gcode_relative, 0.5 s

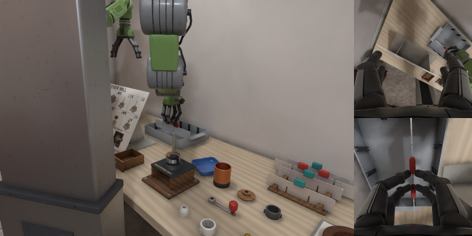R 607 -84 94, 1 -1 -100, -83 56 -1, 5, tips 18 -11 145, 18 11 145, -18 11 146, -18 -10 146. L 689 200 415, 0 0 -100, 0 -100 0, 126, tips 18 74 147, 18 -74 147, -18 -74 147, -18 74 147. Base. Camera -523 -378 475, 93 22 -30, 24 -97 2

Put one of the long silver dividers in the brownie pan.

T1 G91 G1 X-0.1 Y0.1 Z-12.5 A0.0 B0.0 C0.0 S0.0
